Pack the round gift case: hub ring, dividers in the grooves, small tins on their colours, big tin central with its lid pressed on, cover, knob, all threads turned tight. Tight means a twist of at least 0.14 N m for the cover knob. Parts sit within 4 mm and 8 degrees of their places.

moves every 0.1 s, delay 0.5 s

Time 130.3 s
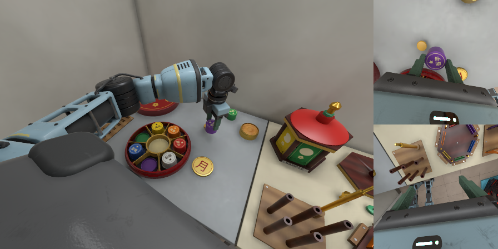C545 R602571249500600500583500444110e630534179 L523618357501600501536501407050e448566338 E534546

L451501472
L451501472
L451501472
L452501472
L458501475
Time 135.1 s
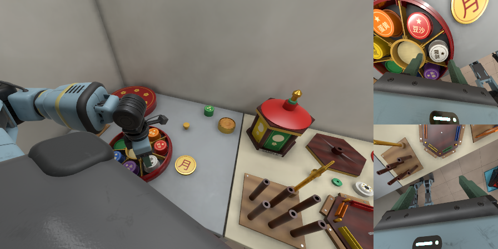C545 R602571249500600500583500444110e631534183 L465622323500600500536500407064e386558316 E534546

B501502487
hold
hold
hold
hold
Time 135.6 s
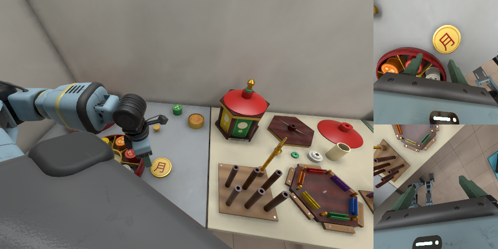C545 R602571249500600500583500444110e630534181 L465622323500600500536500407064e387558317 E534546

hold
hold
L502500508500500500508
L505500518
L509500533
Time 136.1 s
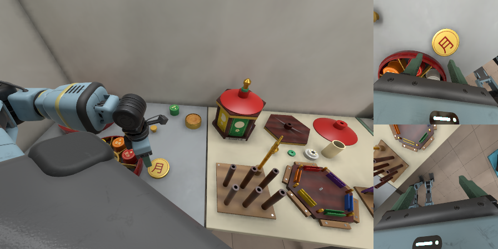C545 R602571249500600500583500444110e630534179 L465622323500600500536500407064e389558319 E534546

L512500544
L513500550
L514500551
L514499552
L514499551
L514500551e529503515
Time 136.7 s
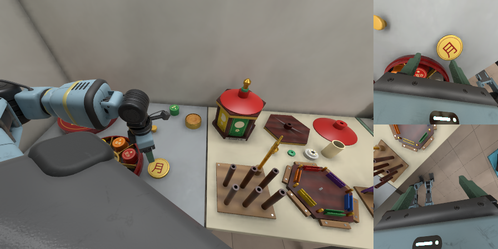C545 R602571249500600500583500444110e630534179 L468622333500600500536500407072e393560322 E534546

L514500552
L514499552
L514500551
L514500551
L513500549
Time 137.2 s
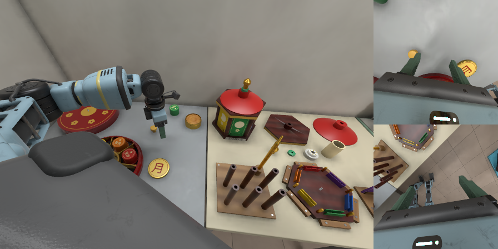C545 R602571249500600500583500444110e630534179 L475622358500600500536500407072e403564328 E534546

L511500542
L509500532
L505502520501500500500
L502505509
L501506503
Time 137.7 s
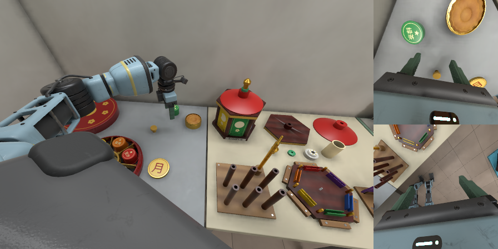C545 R602571249500600500583500444110e630534179 L482622386500600500536499407072e423565336 E534546

L500505501
L500504500
hold
L500501500
hold
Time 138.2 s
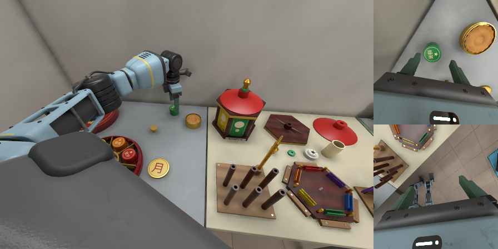C545 R602571249500600500583500444110e630534179 L486624400500600500535500407072e440565338 E534546

hold
L499502502
L499505505
L499510505
L499514504
L498513502
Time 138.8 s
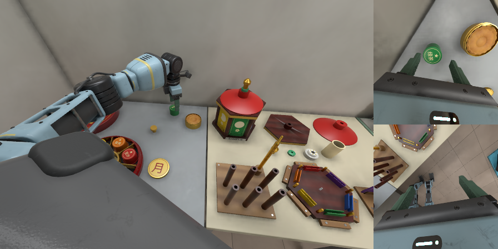C545 R602571249500600500583500444110e630534179 L486625400500600500536500407072e440565338 E534546

L500509501
L500505500
hold
hold
L500500501500500500467
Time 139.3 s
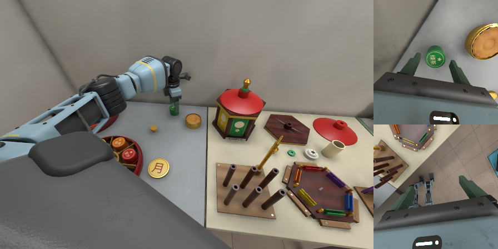C545 R602571249500600500583500444110e630534179 L485630402500600500536500407072e443567338 E534546

hold
L500500500
hold
hold
hold
hold
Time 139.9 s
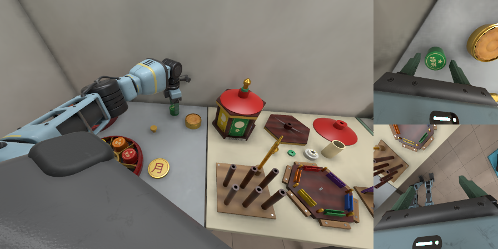C545 R602571249500600500583500444110e630534179 L485632402500600500536500407071e444567337 E534546

hold
L500490500
L499480500
L498472498e489485503
L495471494
L484478485
L473491475
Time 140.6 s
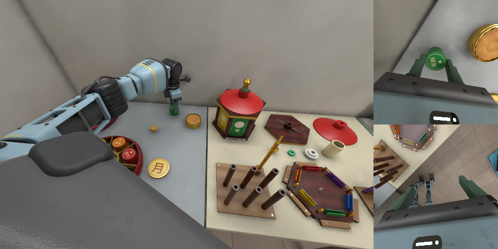C545 R602571249500600500583500444110e630534179 L485632402500600500535500407050e443567338 E534546

L463498468
L460499464
L459501462
L459501462
L459501462
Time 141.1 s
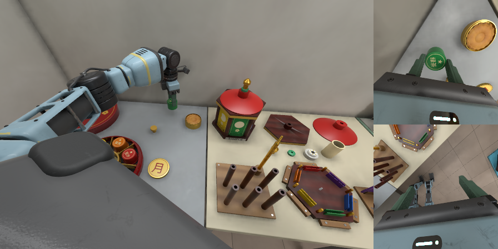C545 R602571249500600500583500444110e629534179 L480619398500600501536501407050e428563337 E534546

L460501463
L459501463
L459500463
L459500463
L460501463
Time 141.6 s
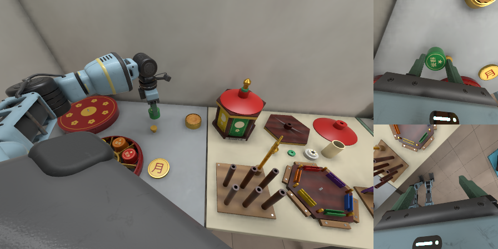C545 R602571249500600500583500444110e630534179 L459619379500600501535501407050e398560326 E534546

L459501462e470470461
L459500463e474471459
L459500463e478472457
L459500463
L460501463
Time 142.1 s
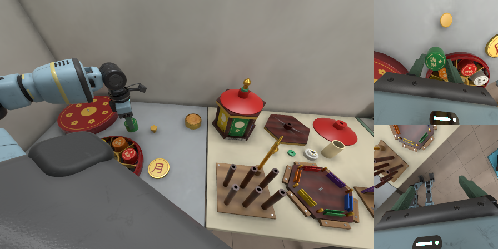C545 R602571249500600500583500444110e630534179 L437619359500600501535501406050e377547308 E534546

L462500464
L467501469e494480463
L474503476e496487471
L484507486
L493511494
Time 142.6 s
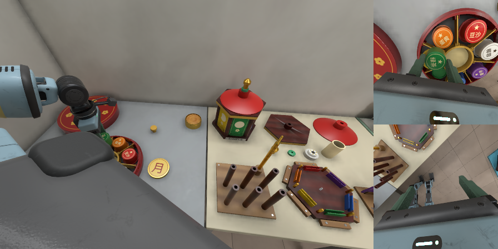C545 R602571249500600500583500444110e630534179 L417619340500600501535501406050e367534289 E534546

L498513499
L500512501
L500508501
L500505500
hold
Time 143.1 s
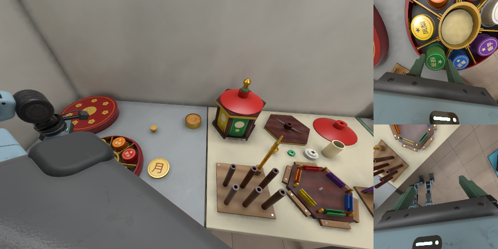C545 R602571249500600500583500444110e630534179 L401621326500600501535501406050e364525272 E534546

hold
hold
L500502500
L500506500
L500508500
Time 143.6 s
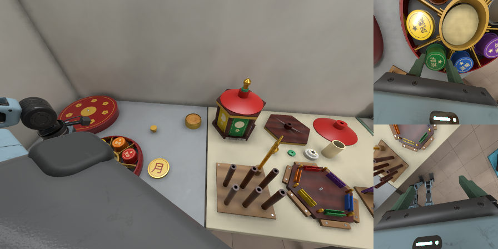C545 R602571249500600500583500444110e630534179 L401626326500600501535500406050e364526274 E534546

L500509500
L500507500
L500504500
hold
L500503500500500500514
hold
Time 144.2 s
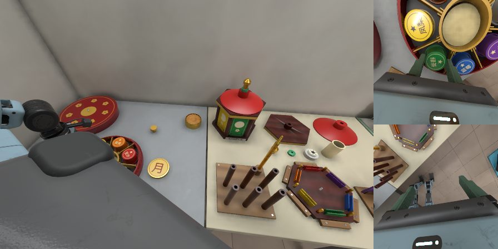C545 R602571249500600500583500444110e630534179 L401628326500600501535500406050e364527276 E534546

hold
hold
hold
hold
L500491500500500500536
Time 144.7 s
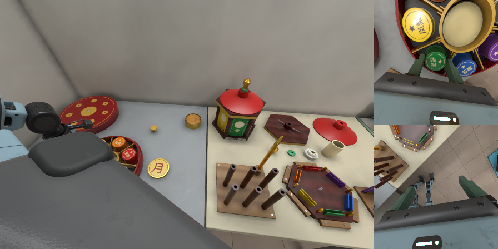C545 R602571249500600500583500444110e630534179 L401630326500600500535500406064e365527277 E534546

L502482501
L510479505
L520483510e500507507
L533491518e502517523
L543497524e507523537
L548500526e511527544
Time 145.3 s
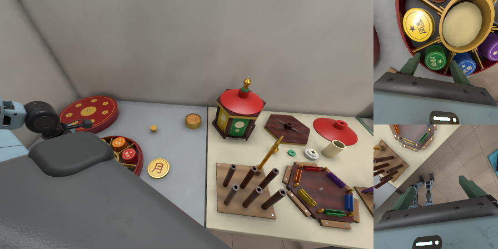C545 R602571249500600500583500444110e630534179 L401627326500600500535500406081e365526276 E534546

L549500525e515529544
L549499526
L549500525
L549499526
L549500526
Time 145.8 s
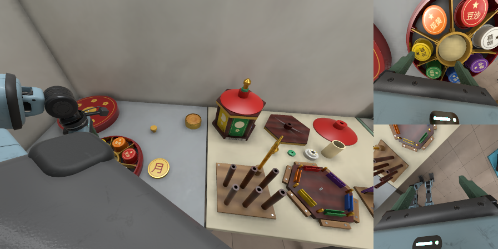C545 R602571249500600500583500444110e630534179 L417622334500600500535500406100e366531284 E534546

L549499526
L549499526e540524535
L548500525e542519532
L548500525
L549500525
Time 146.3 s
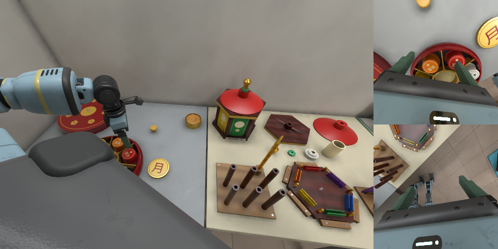C545 R602571249500600500583500444110e630534179 L444621348500600500535500406100e377548308 E534546

L550499526
L549499526
L548499526
L548500525
L548500524
